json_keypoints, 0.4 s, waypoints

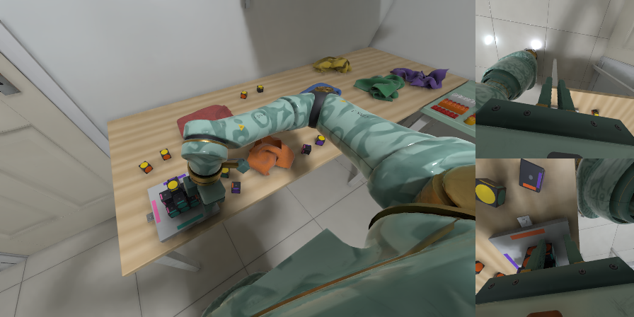R 396 -47 44, 1 18 -98, -100 1 -1, 36. L 373 311 182, -1 0 -100, 100 -8 -1, 12. Base. Head -30 52. Camera 202 -37 451, 53 -31 -79, -50 -87 0
{"right": {"points": [395.3, -68.3, 161.9, 424.0, -46.9, 44.0, 368.1, -46.6, 43.7]}, "left": {"points": [374.1, 311.2, 302.4, 389.0, 310.2, 182.2, 357.1, 312.7, 182.5]}, "base": [0.0, 0.0, 0.000], "head": [-0.522, 0.909]}

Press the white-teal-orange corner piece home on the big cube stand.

{"right": {"points": [394.1, -30.4, 185.9, 422.3, -29.8, 65.9, 366.4, -29.5, 65.8]}, "left": {"points": [373.4, 312.1, 302.3, 388.7, 310.4, 182.3, 356.8, 313.0, 182.4]}, "base": [0.1, 0.2, 0.000]}
